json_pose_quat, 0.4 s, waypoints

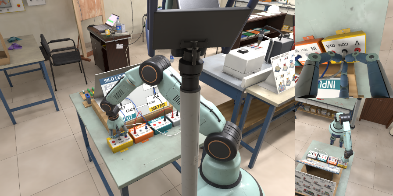R 488 230 79, 6 -13 -99, 66 75 -6, 10, tips 0 -14 133, 10 6 132, -12 8 133. Base. Camera -372 534 907, 73 -42 -54, -52 -86 -2
{"arm": {"position": [0.488, 0.230, 0.079], "rotation": [0.049, 0.353, 0.933, -0.051], "gripper": 0.010, "thumb": [0.000, -0.014, 0.133], "index": [0.010, 0.006, 0.132], "middle": [-0.012, 0.008, 0.133]}, "base": [0.000, 0.000, 0.000]}

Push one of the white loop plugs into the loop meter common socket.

{"arm": {"position": [0.487, 0.229, 0.082], "rotation": [0.019, 0.357, 0.933, -0.032], "gripper": 0.000, "thumb": [0.000, -0.006, 0.133], "index": [0.005, 0.003, 0.133], "middle": [-0.007, 0.004, 0.133]}}
